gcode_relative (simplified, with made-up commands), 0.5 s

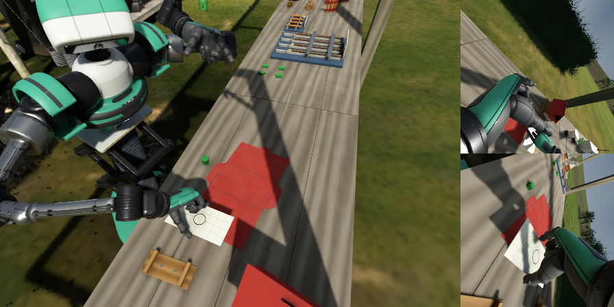R 566 -208 896, 49 5 -87, -12 99 -1, 59, tips 15 -3 124, 15 98 126, 6 44 67, -10 41 59, -22 41 54. L 459 68 1216, 60 -78 -17, -73 -63 29, 72, tips 15 12 123, 16 -105 124, 6 -44 74, -10 -41 66, -22 -39 60. Base. Camera 840 -454 1537, -36 57 -74, 86 51 -3

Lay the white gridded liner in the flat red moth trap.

T1 G91 G1 X13.8 Y104.2 Z4.2 A-0.2 B0.1 C-2.8 S44.6
T2 G91 G1 X0.0 Y0.0 Z0.0 A0.0 B0.0 C0.0 S71.6
